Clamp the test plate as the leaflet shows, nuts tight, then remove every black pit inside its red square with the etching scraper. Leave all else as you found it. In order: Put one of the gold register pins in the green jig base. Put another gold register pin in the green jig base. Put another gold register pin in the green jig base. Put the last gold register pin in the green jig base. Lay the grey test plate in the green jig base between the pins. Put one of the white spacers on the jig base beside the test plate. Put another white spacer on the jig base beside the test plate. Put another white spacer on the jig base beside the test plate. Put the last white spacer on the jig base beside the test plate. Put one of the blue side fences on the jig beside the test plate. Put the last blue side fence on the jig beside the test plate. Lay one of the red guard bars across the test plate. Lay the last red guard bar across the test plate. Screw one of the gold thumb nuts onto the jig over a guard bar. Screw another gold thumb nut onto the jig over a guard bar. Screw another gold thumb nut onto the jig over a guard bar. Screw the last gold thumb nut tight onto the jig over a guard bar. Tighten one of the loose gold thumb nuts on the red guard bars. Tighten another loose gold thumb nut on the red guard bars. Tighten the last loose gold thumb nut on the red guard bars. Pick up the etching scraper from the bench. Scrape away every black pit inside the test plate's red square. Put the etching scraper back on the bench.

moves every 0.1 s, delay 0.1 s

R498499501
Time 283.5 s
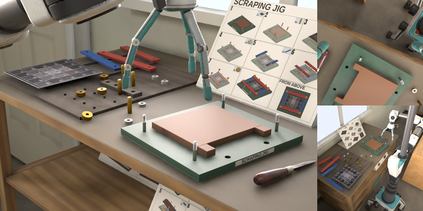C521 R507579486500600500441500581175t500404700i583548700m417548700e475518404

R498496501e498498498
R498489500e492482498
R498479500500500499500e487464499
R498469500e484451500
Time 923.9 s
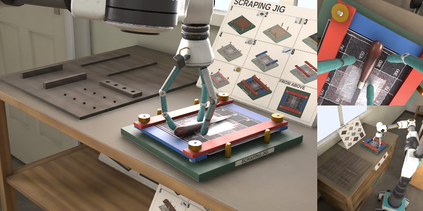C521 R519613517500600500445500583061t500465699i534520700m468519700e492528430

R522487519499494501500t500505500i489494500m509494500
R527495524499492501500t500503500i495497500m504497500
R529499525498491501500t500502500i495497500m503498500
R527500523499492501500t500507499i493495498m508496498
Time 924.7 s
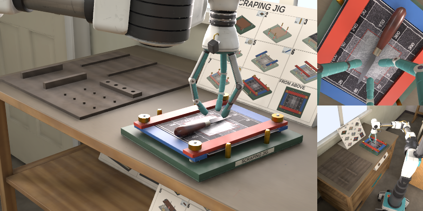C521 R533611528497600498434500575039t500474699i522513700m478513699e498536446

hold
hold
R498504500
R499510501
R499514500
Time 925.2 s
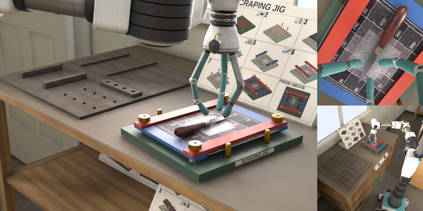C521 R534611528497600498434500575039t500474699i522513700m478513699e498536446

R499513500500500499500
R498509500
hold
hold
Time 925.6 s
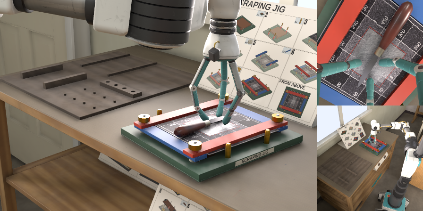C521 R534616529498600498434500575039t500474699i522513700m478513699e498537446

hold
hold
hold
R499499500
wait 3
R498497500t500504500i495497500m504497500
R498496500
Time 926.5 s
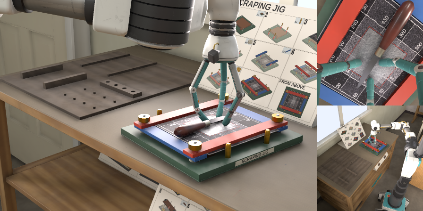C521 R534616529498600498434501575037t500475699i521513700m478513699e498537446

Rt500504500
R499496499t500504500i495497500m504498500
Rt500504500m504498500
Rt500504500i495497500m504498500
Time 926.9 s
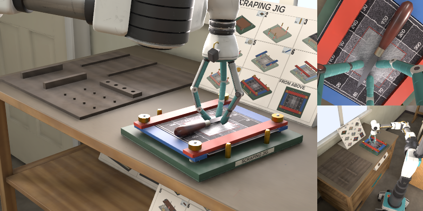C521 R534615529498600498434501575023t500481699i515509700m484509699e498537446

Rt500504500i495497500m504498500
Rt500504500i495497500m504498500
Rt500504500i495497500m504498500
Rt500504500i495497500m504498500
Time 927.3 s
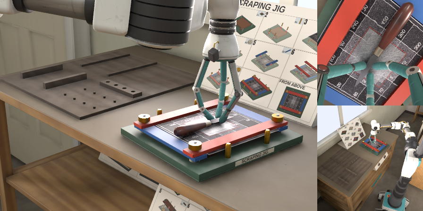C521 R534615528498600498434501575013t500486699i509506700m489507699e498537446

Rt500499500i495496499m504498500
R498499500i495496499m504498500
Ri495496499m504497500
Rm504497500
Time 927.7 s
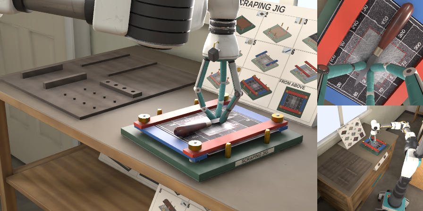C521 R534615529498600498434501575007t500484700i504504700m493504700e498537446

Rm504497500
Rt500505499i494496498m505497498
R499501500t500514495i483489492m516491492
R499502500t500523491i473484485m527485485
Rt500524490i470482482m529483483
